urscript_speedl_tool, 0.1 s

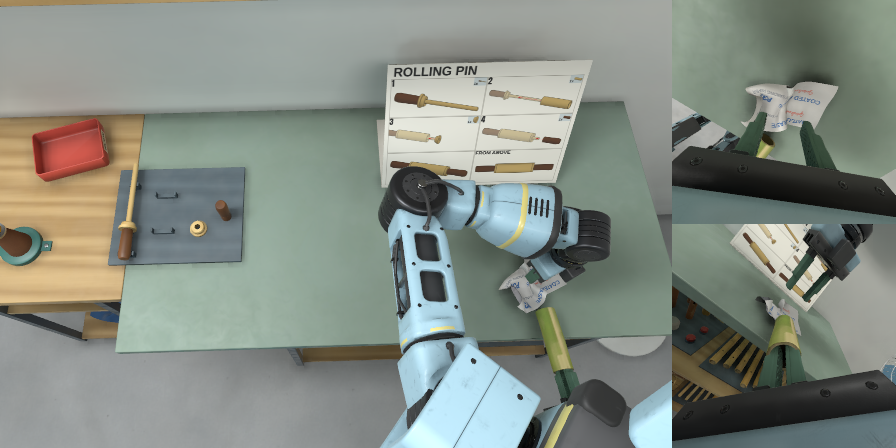R 457 1048 111, -8 19 98, 60 -78 20, 7. L 431 1010 296, 1 100 -1, 88 -1 47, 46. Base. Camera 1097, 0 93 37, 100 0 0

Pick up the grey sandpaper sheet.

speedl(in_tool([0.000, 0.000, 0.000, 0.00, 0.00, 0.00]), a=5) # right
rq_move(204) # right
speedl(in_tool([-0.013, 0.013, 0.138, 0.00, 0.00, -0.32]), a=5) # left
rq_move(155) # left
set_base([0.000, 0.000, 0.00])
